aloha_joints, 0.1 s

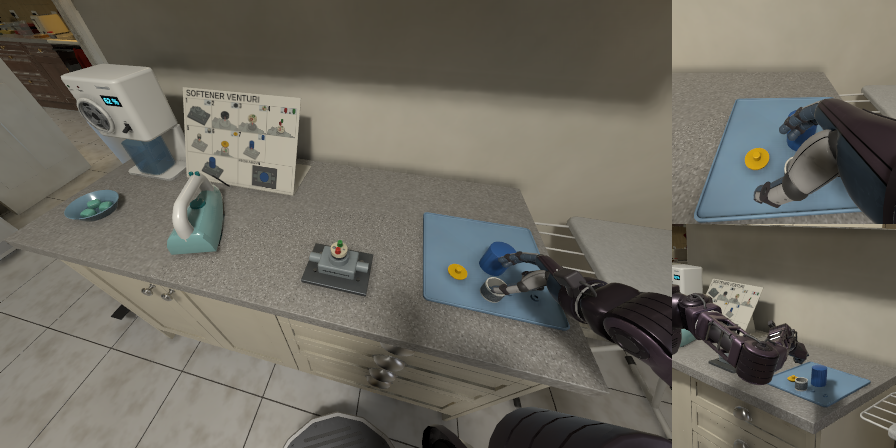R joints 106 132 -113 139 52 -42 82, 309 -391 120, 48 41 -78, 66 -75 1, 62, tips 13 2 105, 19 76 105, 5 77 105, -8 34 56, -18 32 50. Torso joints 715. Base. Camera 127 -21 528, 68 -15 -72, -21 -98 0
[1.844, 2.303, -1.977, 2.432, 0.910, -0.734, 1.423, 0.77, 0.013, 0.002, 0.105, 0.019, 0.076, 0.105, 0.005, 0.077, 0.105, -0.008, 0.034, 0.056, -0.018, 0.032, 0.050, 0.715, 0.000, 0.000, 0.000]

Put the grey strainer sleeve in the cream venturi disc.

[1.860, 2.436, -2.008, 2.362, 0.858, -0.659, 1.475, 0.77, 0.013, 0.002, 0.104, 0.020, 0.076, 0.105, 0.005, 0.077, 0.105, -0.008, 0.034, 0.055, -0.018, 0.032, 0.050, 0.715, 0.000, 0.000, 0.000]
